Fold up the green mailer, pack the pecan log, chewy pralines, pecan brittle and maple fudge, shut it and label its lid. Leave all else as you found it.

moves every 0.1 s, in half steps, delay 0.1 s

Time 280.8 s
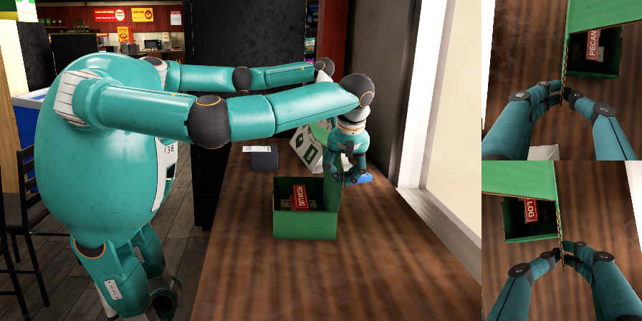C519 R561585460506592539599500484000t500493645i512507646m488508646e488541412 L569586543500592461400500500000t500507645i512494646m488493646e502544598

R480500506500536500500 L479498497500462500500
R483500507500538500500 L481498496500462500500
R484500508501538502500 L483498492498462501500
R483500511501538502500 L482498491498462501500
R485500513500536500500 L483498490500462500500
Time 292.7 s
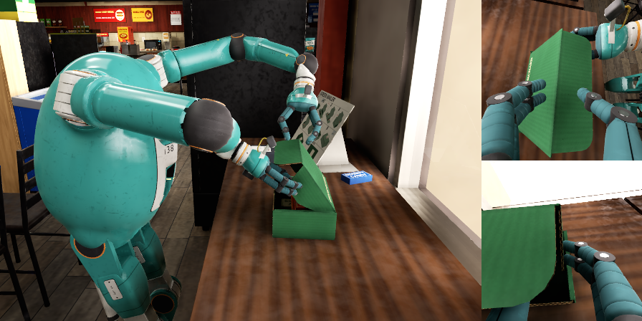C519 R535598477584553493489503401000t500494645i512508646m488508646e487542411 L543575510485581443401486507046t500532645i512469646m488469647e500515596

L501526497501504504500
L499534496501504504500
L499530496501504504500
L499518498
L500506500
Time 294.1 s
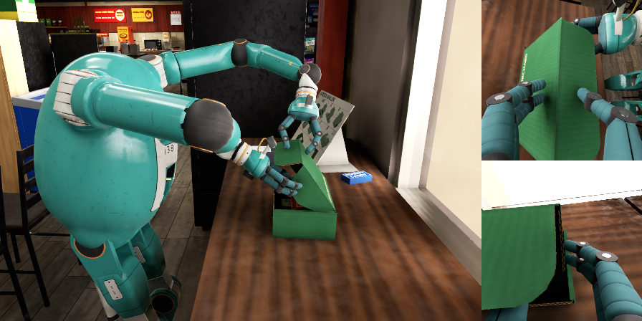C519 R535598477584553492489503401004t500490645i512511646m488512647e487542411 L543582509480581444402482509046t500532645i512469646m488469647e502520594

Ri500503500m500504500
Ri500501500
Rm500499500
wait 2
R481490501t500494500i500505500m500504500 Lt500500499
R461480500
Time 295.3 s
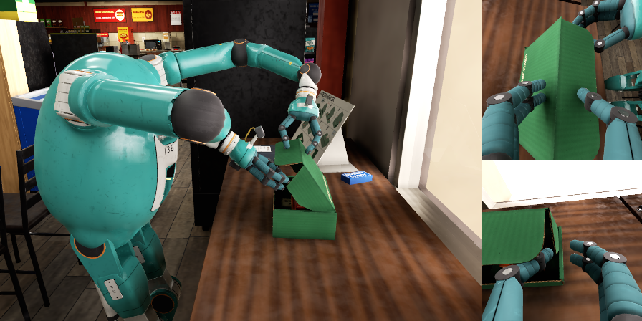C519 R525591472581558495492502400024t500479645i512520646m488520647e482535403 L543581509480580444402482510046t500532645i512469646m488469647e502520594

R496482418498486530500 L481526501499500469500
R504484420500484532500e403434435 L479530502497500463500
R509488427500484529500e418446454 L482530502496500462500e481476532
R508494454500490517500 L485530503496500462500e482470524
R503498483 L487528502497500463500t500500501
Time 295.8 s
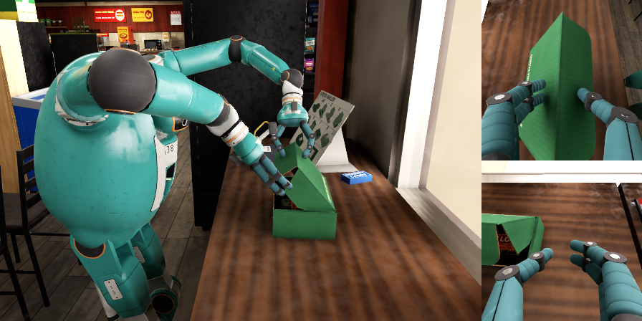C519 R525586450564577503506499400024t500479645i512520646m488520647e458518383 L539587509501582442401508509046t500532645i512469646m488469647e498516602

R502500499 L491524501497500466500
L494522499497500471500
L494520499498500475500
L493516500499500481500e499468474
L497512499500500486500e501506502
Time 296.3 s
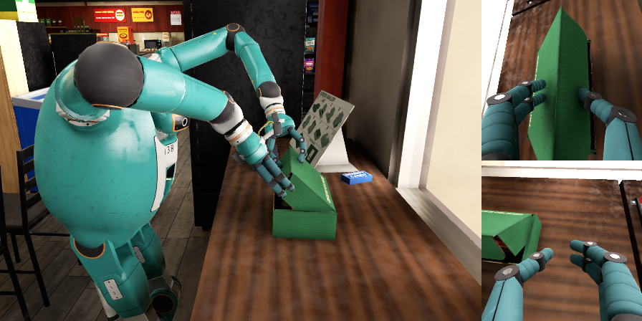C519 R525586449562578504507499400024t500479645i512520646m488520647e456517382 L537593510524576440407536509047t500532646i512469646m488468647e496505599

L500514500498500487500t500499500m500502500e502540525
L504510499498498487500e503554537
L504512499498498487500m500503500
L506512501499498488500
R502496499500500500500 L508504502501498490500
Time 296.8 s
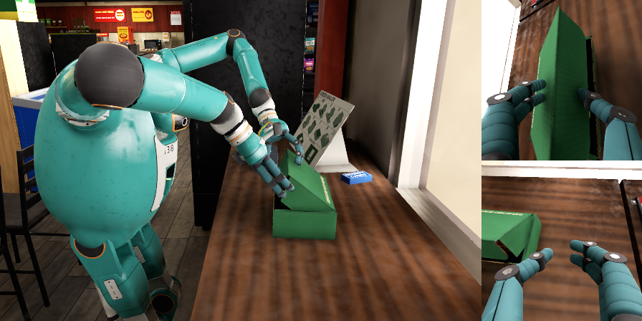C519 R525586449562578504507499400024t500479645i512520646m488520647e456518382 L535596510532572439412547509047t500532646i512469646m488468647e496513605

hold
Lm500502500
hold
hold
hold
L502516506499498484500
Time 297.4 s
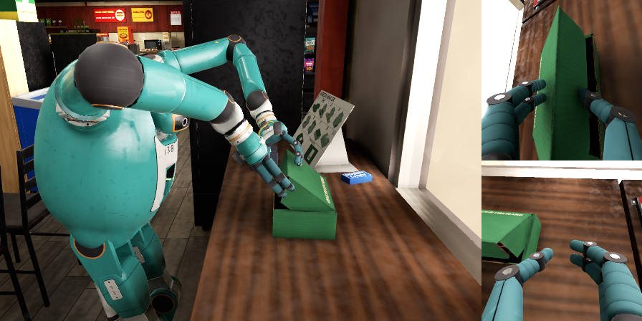C519 R525586448562578504507499400024t500479645i512520646m488520647e456517382 L535596510535571438414551509046t500532646i512469646m488469647e496516607

L497528509497498471500m500502499
R501502502 L498534511496498469500e484612544
L502532511498498475500m500502499e482596531
L503530508499498496500t500499499e490556514
L502526506502498518500t500502499i500497500m500499499e501510497
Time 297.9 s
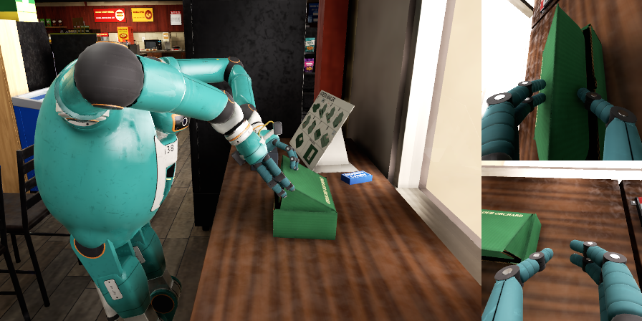C519 R525586449562578504507499400024t500479645i512520646m488520647e456517382 L533603511547561436426566508047t500532646i512469646m488468646e493536615

L498518504505498528500m500499500
L491512504505498533500t500503499i500496500m500498500
L486510505505498535500t500502500
L483514504506498537500t500504500i500496500m500501500
L481514503505498535500
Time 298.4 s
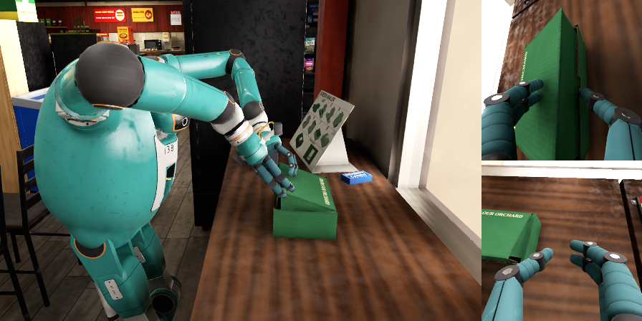C519 R525586448562578503507499400024t500479645i512520646m488520647e456517382 L530606511529573438411544510057t500536645i512465646m488460646e495529612

L478520503503500534500m500504500
L485528503505500528500m500505500
L493530500505498521500m500506500
L497522499502500513500m500507500
L498510501t500501501
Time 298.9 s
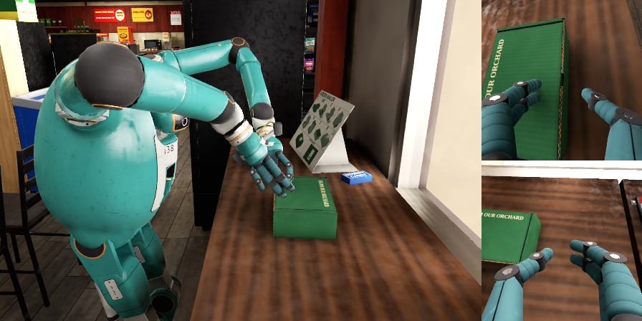C519 R525586448562578504507499400024t500479645i512520646m488520647e456517382 L525612512511580441403521510060t500539645i512463646m488460647e499518602

Lm500506500
hold
hold
L497476507
L498446516m500506500
L502426518m500501500e475466534
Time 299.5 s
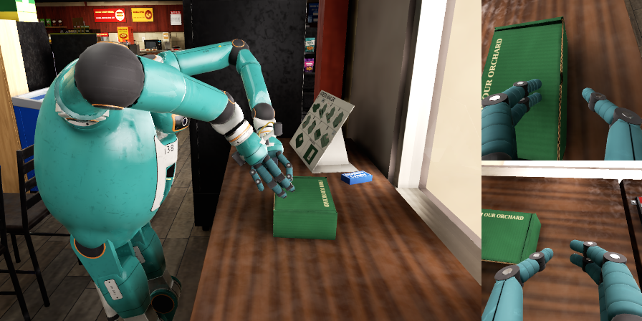C519 R525586448562578504507499400024t500479645i512520646m488520647e456517382 L525611513510580441403520511059t500540646i512463646m488464646e498519604

L500434517m500497500
L500460507m500496500
L501486502
hold
hold
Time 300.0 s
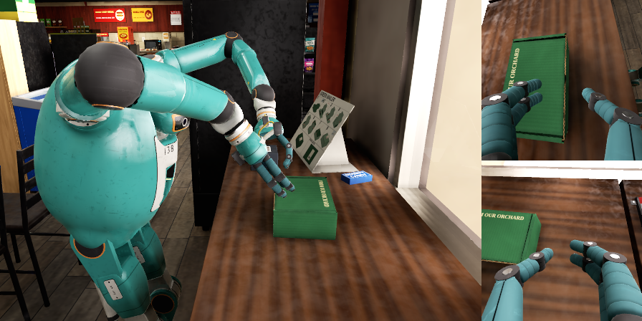C519 R525586449562578504507499400024t500479645i512520646m488520647e456517382 L526598516510580441403520511060t500540646i512463646m488463646e494514610

L500500500
hold
hold
L497500499
hold
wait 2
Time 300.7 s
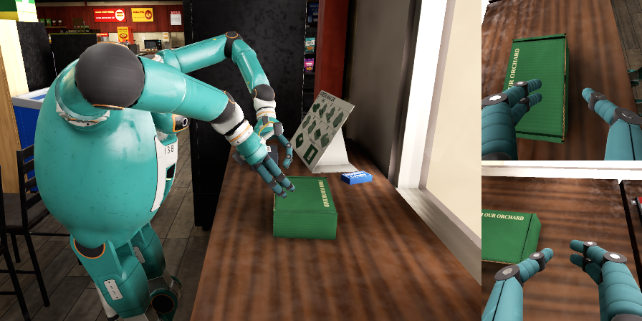C519 R525586449562578504507499400024t500479645i512520646m488520647e456517382 L525598516510580441403520511060t500540646i512463646m488462646e493513610

L491498544507496496500t500495499i500505500m500505500
L483494586513492494500
L477490605514492493500t500495500m500505500e439464560
L477490605516492492500t500496500i500503500
L479488601516492492500t500486497i500510498m500510498
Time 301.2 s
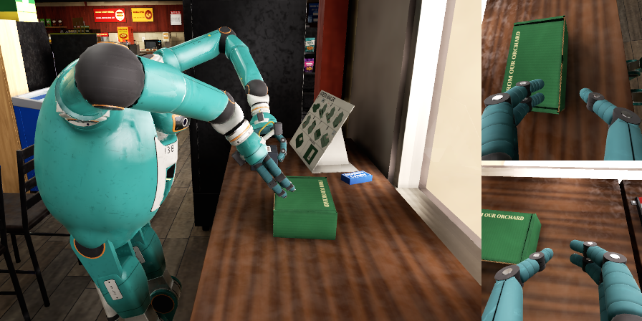C519 R525586449562578504507499400024t500479645i512520646m488520647e456517382 L523596531516584447403523508051t500535645i512467646m488466646e485508619

L480486603516492492500t500496500i500503500m500504500
L478486604516492492500t500502501i500499501m500499501
L478486604516492492500m500496501e413500554
L477486602516492492500e410504549
L477486602516492492500
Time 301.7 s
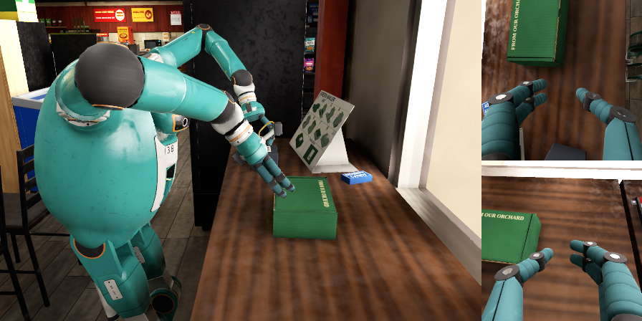C519 R525586449562578504507499400024t500479645i512520646m488520647e456517382 L517593559527588461405531504045t500531645i512470647m488470647e463506635

L479488601517492493500i500499500m500499500
L478486604517492493500
L478484604516492492500
L480486603516492492500
L480488603516490492500
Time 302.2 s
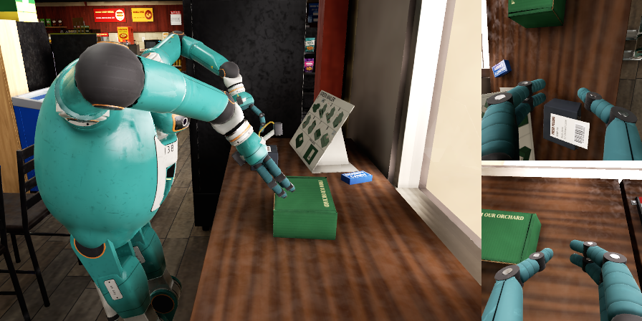C519 R525586449562578504507499400024t500479645i512520646m488520647e456517382 L511589587536590476407538503047t500533646i512468647m488468647e435513646

L479490601516490492500e410540505
L479500601516492492500e420538499
L482518594516492492500e432526495
L486554569514492493500e474494493
L494578538513494494500e511468498
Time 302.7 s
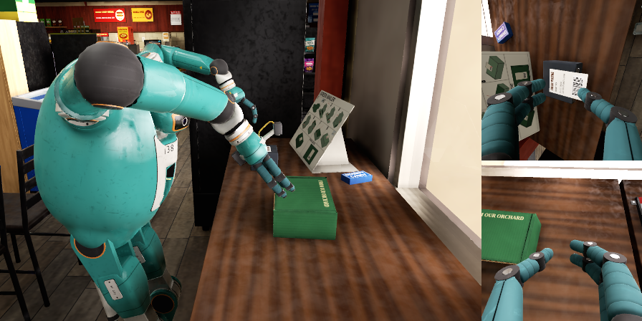C519 R525586449562578504507499400024t500479645i512520646m488520647e456517382 L506588614545589492411545501047t500533646i512468647m488468647e412522647

L497556514e522474500
L498520501
hold
hold
L502526496
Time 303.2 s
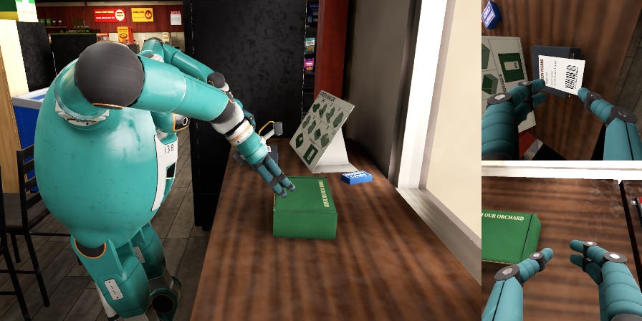C519 R525586449562578504507499400024t500479645i512520646m488520647e456517382 L505599620548588498412548501047t500533646i512468647m488468647e414518647

L506550494e544484501
L506554494e553482500
L505548497e550488500
L509538499e543494500
L512528499e540496499
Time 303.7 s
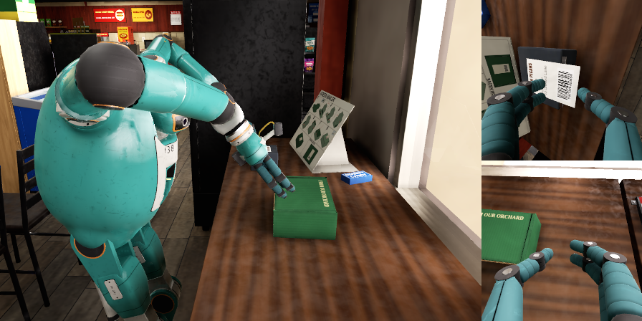C519 R525586449562578504507499400024t500479645i512520646m488520647e456517382 L506610619547588498412547501047t500533646i512468647m488468647e424515647

L519514499
L526500499t500499500i500501500
L516498499t500496499i500503499m500503499
L504492499t500496500i500504500m500503500
L498490501t500498500i500502500m500502500
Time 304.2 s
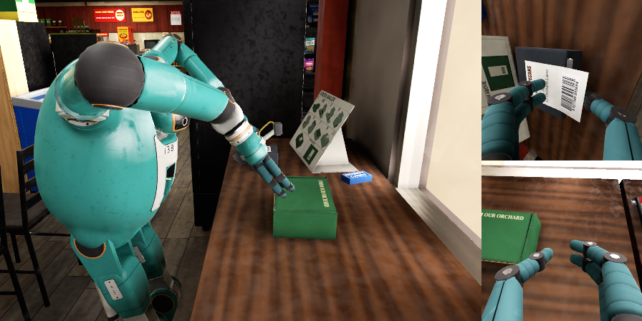C519 R525586449562578504507499400024t500479645i512520646m488520647e456517382 L511614618547588498412547501046t500532646i512469647m488469647e432515647

L498492501t500495499i500504500m500504500
L498494501t500496500i500505500m500505500
L498496501t500495500i500505500
L497496499t500496500i500505500m500505500
L497494499t500496500i500505500m500504500
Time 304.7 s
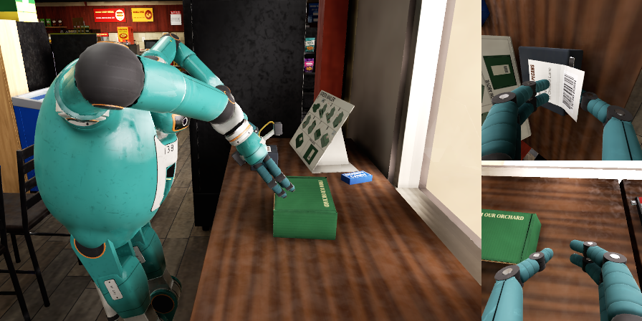C519 R525586449562578504507499400024t500479645i512520646m488520647e456517382 L510612619547588499412547501034t500525645i512475647m488474646e430514647

Lt500496500i500505500m500504500
L500496500t500496500i500505500m500504500
L500496500t500496500i500505500m500504500
L498496501t500496500i500505500m500504500
L497496499t500496500i500505500m500504500
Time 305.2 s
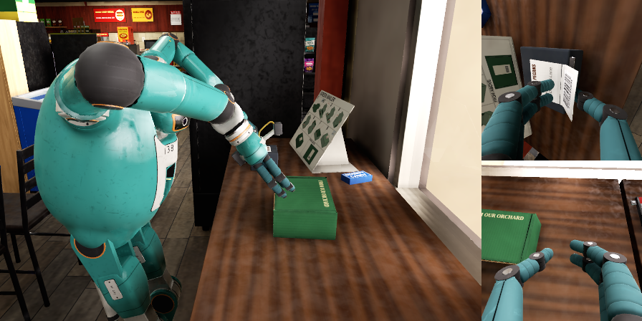C519 R525586449562578504507499400024t500479645i512520646m488520647e456517382 L510610619547588499412547501021t500520645i512482647m488480646e429514647

L497496499t500496500i500505500m500504500
L500496500t500496500i500505500m500504500
L500496500t500496500i500505500m500504500
L500496500t500496500i500505500m500504500
L498496501t500496500i500505500m500504500
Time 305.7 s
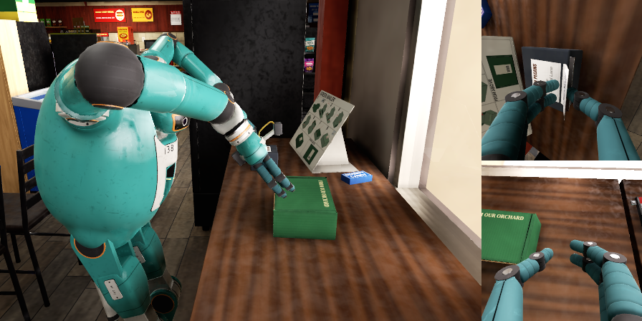C519 R525586449562578504507499400024t500479645i512520646m488520647e456517382 L509609619547588498412547501009t500514645i512489647m488486646e428514647

Lt500496500i500505500m500505500
Lt500496500i500504500m500505500
Lt500496500i500503500m500505500
Lt500496500i500501499m500505500
Lt500498499i500503498m500501499
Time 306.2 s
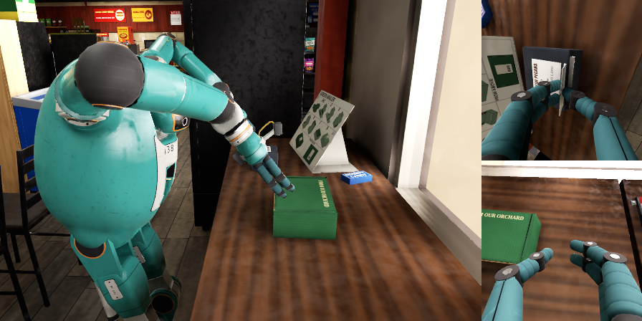C519 R525586449562578504507499400024t500479645i512520646m488520647e456517382 L509609619547588498412547501000t500509645i512493647m488492647e427514647

Lt500495497i500507497m500503498
Lt500492495i500509496m500506496
Lt500491495m500506497
Lt500491496
L500498500m500505498
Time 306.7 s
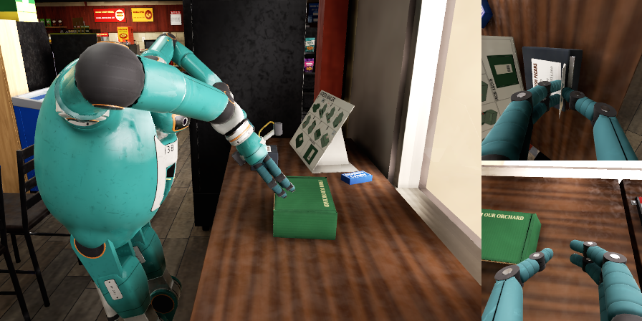C519 R525586449562578504507499400024t500479645i512520646m488520647e456517382 L509609619547588498412547501000t500508645i512494647m488493646e427514647

L506482498
L513462498i500508497
L519450499
L522444500
L524440500
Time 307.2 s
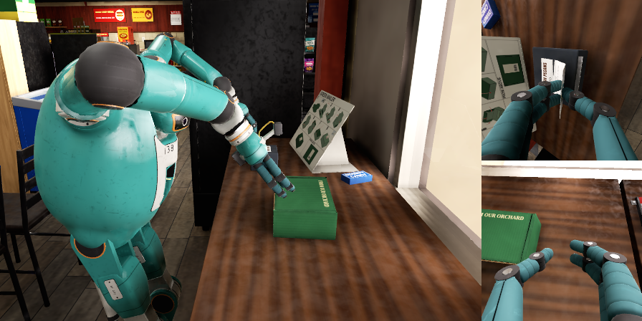C519 R525586449562578504507499400024t500479645i512520646m488520647e456517382 L512602618547588498412547501000t500507645i512495646m488494646e425514647

L524436500
L522428500
L517426500e491506501
L510450501
L504480499
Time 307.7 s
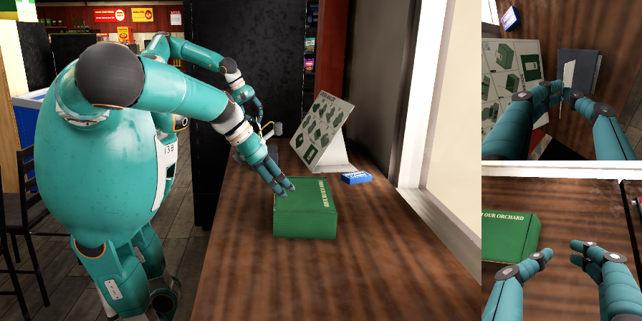C519 R525586449562578504507499400024t500479645i512520646m488520647e456517382 L518584619547588498412547501000t500507645i512495647m488493646e423513647

hold
hold
R534502504511500512500t500502500i500498500m500498500 L513500455
R567504510520500523500t500505499i500496499m500495499 L525496411501500497500
R584498518523500528500t500502500i500498500m500499500 L533494391501502497500
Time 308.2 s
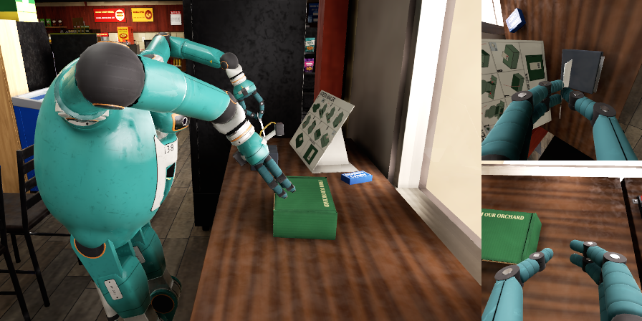C519 R527586449559580506507502400024t500479645i512520646m488520647e457517383 L519581615547588498412547501000t500507645i512495647m488493646e425513647

R581490530523500528500t500507498i500494499m500494498 L532492394499504498500
R566484552523502528500t500499501i500500501m500501501 L529490393499504498500
R550488570521502527500m500501501 L531488395
R541494579519502528500m500503501 L531488395499502496500
R539498582520502530500 L531488392e600482452
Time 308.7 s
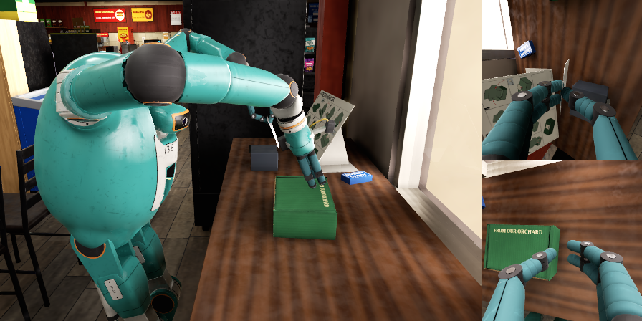C519 R546585460537590523503523403017t500482645i512516647m488517647e472518394 L527579587549587498413549503000t500507645i512495647m488493646e450510642

R535510580520502530500i500501500 L529488393499504498500e596478442
R532528573517502529500 L531486395499504498500
R525554551515502529500 L529488396498502497500
R517566532514502524500 L531486395499502496500
R507550514509502513500 L529488393501504497500
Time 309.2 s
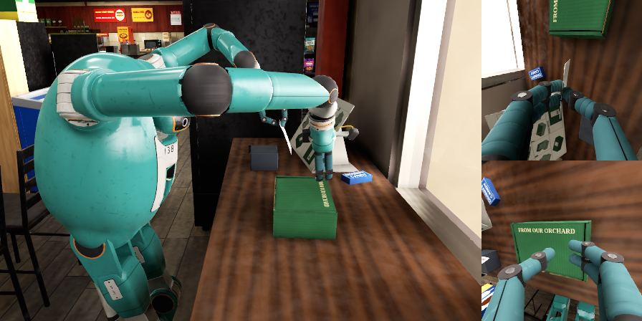C519 R554590480510592537493538408020t500481646i512518647m488518647e488528412 L535576558551586496414551505000t500507645i512495647m488493646e476506626

L529486393499504498500e566488412
L529486396499502498500e557486409
L528488394498502497500
L529490393
L531490395501504497500
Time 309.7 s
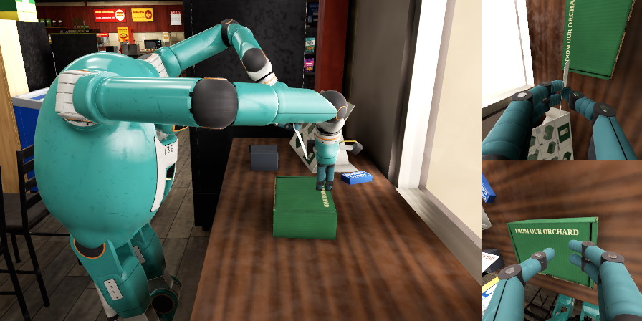C519 R554596482505591541489541409020t500481646i512518647m488518647e490533416 L543572529552585495415553507000t500507645i512495647m488493646e494503602

L529498396501504497500
L528512402
L522544422498502497500
L516570448
L508554476499502498500
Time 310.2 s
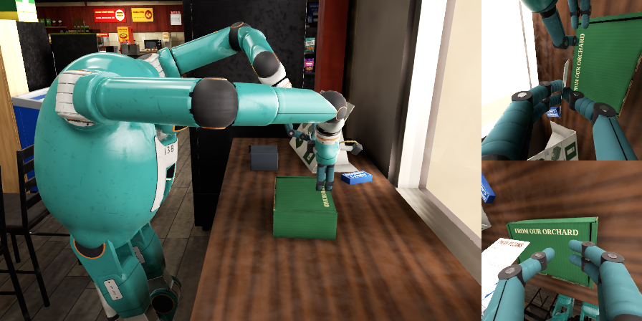C519 R555596482505591540489541409020t500481646i512518647m488518647e490533416 L551575503554584494416554509000t500507645i512495647m488493646e503508578

hold
hold
hold
hold
L501502502
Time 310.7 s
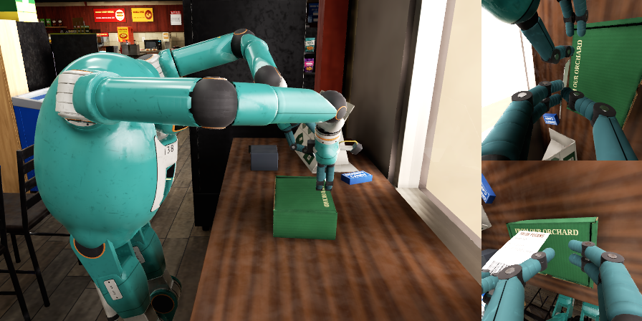C519 R554596482506591540489541409020t500481646i512518647m488518647e490533416 L552582500554584493417555509000t500507645i512495647m488493646e505512574

R500502500 L501502502
L501502502e498494497
hold
hold
R500502500
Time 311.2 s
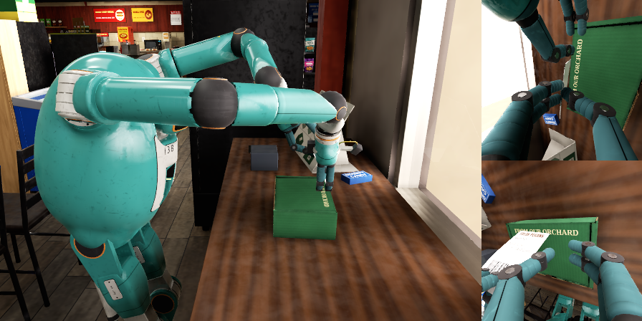C519 R555596482506591540489541409020t500481646i512518647m488518647e490533416 L552582500555584493417555509000t500507645i512495647m488493646e504511574

hold
L499510498
L496528491500496500500
L492542488
L487542492502498499500
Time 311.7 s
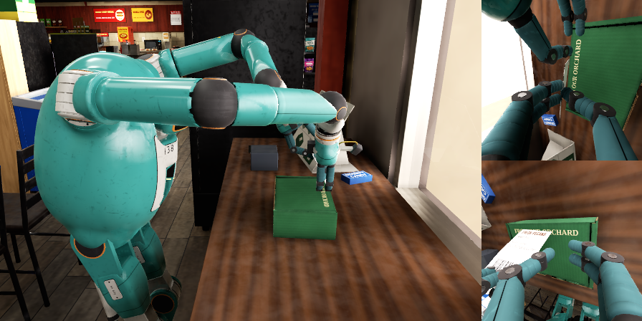C519 R555597482505591540489541409020t500481646i512518647m488518647e490533416 L552585500554584494417555508000t500507645i512495647m488493646e505513573

L480540499500498500500
L472536502
R500504514500498500500 L468536502500500500500m500506498
R499514537 L468536502
R496522555498496501500e516504538 L468536502
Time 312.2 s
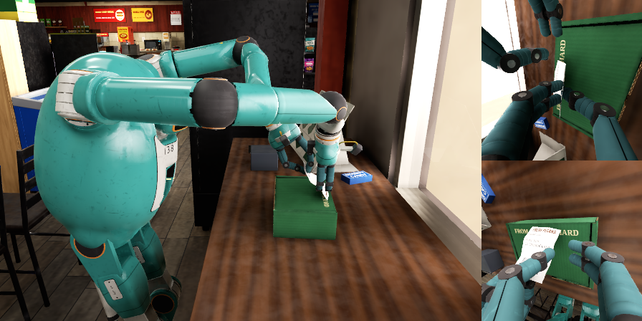C519 R555597483505591541490541409020t500481646i512518647m488518647e491533416 L546596499555584495417555507000t500508645i512495646m488493646e506518571

R497524560 L471536503
R498520554500498500500 L475538502
R495522547 L477542501
R494524541 L483534500
R491524540
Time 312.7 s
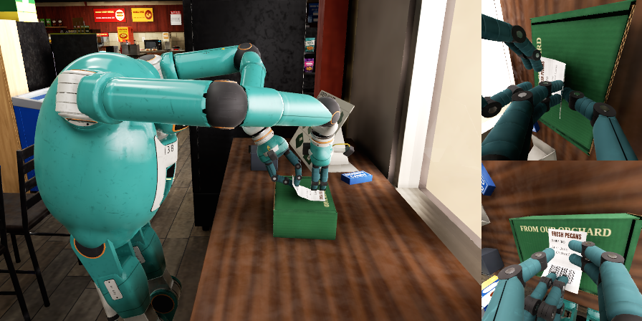C519 R553603498504592540492540409020t500481646i512518647m488518647e495536426 L538606500555584495417555507000t500508645i512495646m488493646e507523570

R491520530 L497502499
hold
R499502503
hold
hold
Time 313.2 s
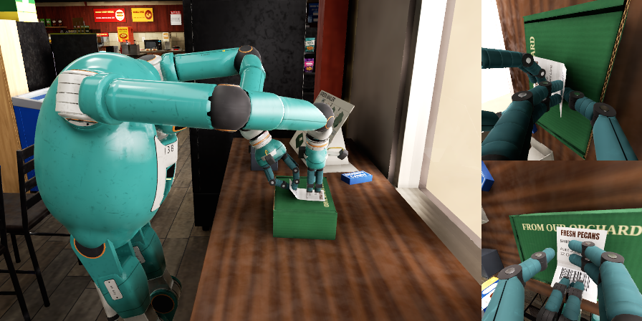C519 R552607504504591540492540409020t500481646i512518647m488518647e496538430 L537608500555584495417555507000t500508645i512495646m488493646e507525569

hold
hold
R499498498
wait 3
R499508503
R499526506
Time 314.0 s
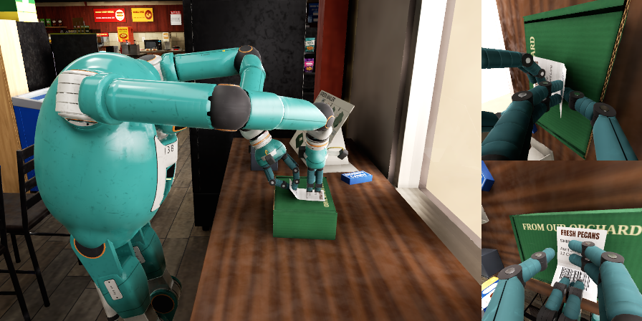C519 R552607504504591540492540409020t500481646i512518647m488518647e496538430 L537608500555584495417555507000t500508645i512495646m488493646e507525569

R498532504
R498522501
hold
R499512503i500504502m500505502
Ri500506502m500507503
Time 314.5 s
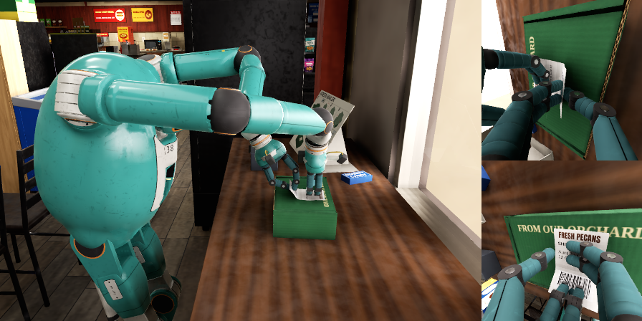C519 R552610504504591540492541409016t500481646i512514645m488513645e496540431 L537608500555584495417555507000t500508645i512495647m488494646e507525569

Ri500507503m500508503
Ri500508503m500508503
Ri500508503m500509503
Ri500509503m500509503
R497512499i500510503m500510503 L500500500
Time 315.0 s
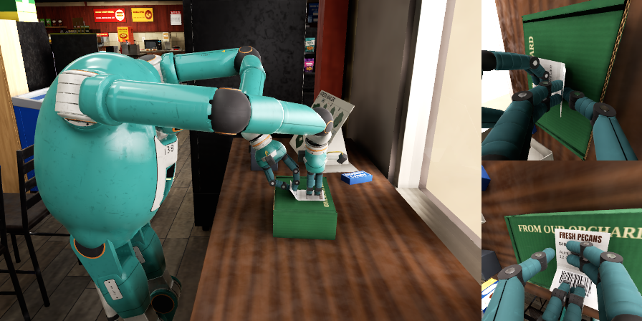C519 R552610505504591540492540409017t500481646i512515645m488515645e496540431 L537609500554584495417555507000t500508645i512495647m488494646e507525569

hold
Ri500510504m500510504
Ri500510504m500511504
R499512498i500511504 L500500500
Rm500511503
